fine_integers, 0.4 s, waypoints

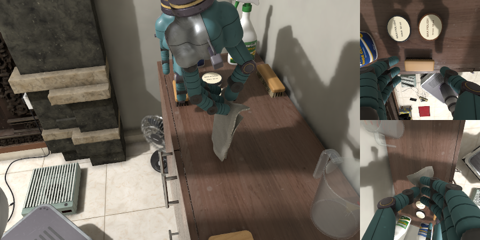R 604 -455 199, 23 -21 -95, -67 67 -31, 3, tips 0 -15 230, 37 12 233, 0 16 235, -37 12 233. L 739 -217 75, 0 1 -100, -74 -67 0, 131, tips 0 81 232, 37 -78 235, 0 -78 235, -37 -78 234. Camera 97 -714 631, 58 46 -67, 59 -81 -4
60396,-45507,19944,-11468,27473,-4292,258,0,-1521,22983,3685,1154,23268,0,1567,23458,-3685,1225,23311,73892,-21679,7462,-28659,12750,117,13087,0,8078,23224,3685,-7840,23495,0,-7839,23470,-3685,-7837,23450

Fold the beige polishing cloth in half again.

60645,-45807,22944,-11277,27180,-5174,0,0,-1174,22861,3685,1194,23271,0,1106,23317,-3685,1221,23312,73962,-21632,7498,-28695,12722,173,13168,0,8132,23221,3685,-7884,23493,0,-7883,23468,-3685,-7881,23448
